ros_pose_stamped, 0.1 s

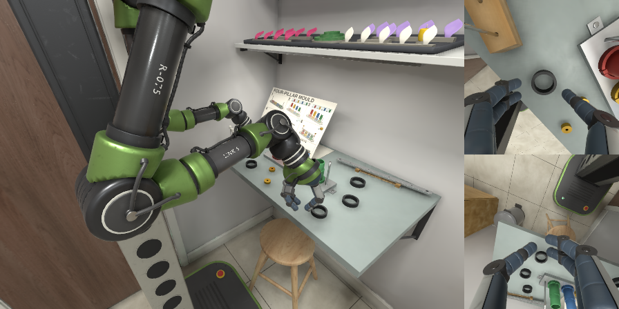R 271 -270 1037, 10 -3 -99, -46 89 -7, 13, tips 0 -16 146, 12 14 147, -12 14 147. L 425 189 928, 0 0 -100, 77 -64 0, 63, tips 0 41 145, 12 -40 147, -12 -39 146. Base. Camera -102 -568 1484, 42 74 -52, 84 -53 -8
right_pose: {position: {x: 0.2710, y: -0.2702, z: 1.0371}, orientation: {x: -0.236, y: 0.970, z: -0.025, w: 0.046}}
right_gripper: {position: 0.0130}
right_thumb: {thumb_x: 0.0000, thumb_y: -0.0159, thumb_z: 0.1458}
right_index: {index_x: 0.0115, index_y: 0.0141, index_z: 0.1468}
right_middle: {middle_x: -0.0115, middle_y: 0.0142, middle_z: 0.1465}
left_pose: {position: {x: 0.4247, y: 0.1889, z: 0.9284}, orientation: {x: 0.906, y: 0.423, z: 0.000, w: 0.003}}
left_gripper: {position: 0.0635}
left_thumb: {thumb_x: 0.0000, thumb_y: 0.0411, thumb_z: 0.1454}
left_index: {index_x: 0.0115, index_y: -0.0396, index_z: 0.1467}
left_middle: {middle_x: -0.0115, middle_y: -0.0394, middle_z: 0.1462}
base: {forward: 0.0000, left: 0.0000, turn_left: 0.000}

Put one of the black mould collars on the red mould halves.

right_pose: {position: {x: 0.2706, y: -0.2702, z: 1.0372}, orientation: {x: -0.236, y: 0.970, z: -0.025, w: 0.046}}
right_gripper: {position: 0.0126}
right_thumb: {thumb_x: 0.0000, thumb_y: -0.0158, thumb_z: 0.1458}
right_index: {index_x: 0.0115, index_y: 0.0140, index_z: 0.1464}
right_middle: {middle_x: -0.0115, middle_y: 0.0143, middle_z: 0.1465}
left_pose: {position: {x: 0.4251, y: 0.1867, z: 0.9248}, orientation: {x: 0.907, y: 0.422, z: 0.000, w: 0.002}}
left_gripper: {position: 0.0641}
left_thumb: {thumb_x: 0.0000, thumb_y: 0.0413, thumb_z: 0.1454}
left_index: {index_x: 0.0115, index_y: -0.0399, index_z: 0.1467}
left_middle: {middle_x: -0.0115, middle_y: -0.0398, middle_z: 0.1463}
base: {forward: -0.0001, left: 0.0000, turn_left: 0.000}
